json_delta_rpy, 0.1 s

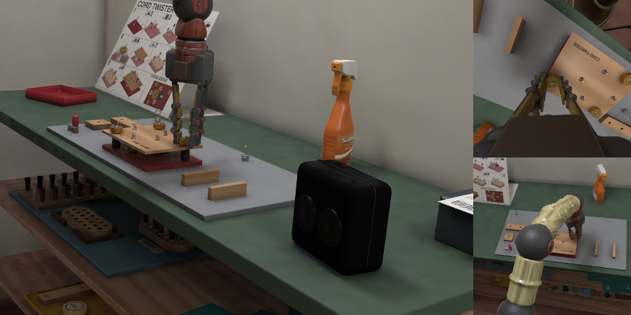R 643 -13 79, 0 0 -100, -67 74 0, 26. Base. Camera 68 -1362 435, 44 86 -26, 89 -44 7

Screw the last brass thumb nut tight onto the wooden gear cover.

{"arm": {"rotation": {"roll": 0.0, "pitch": 0.0, "yaw": -0.2}, "grip": 0.27}}
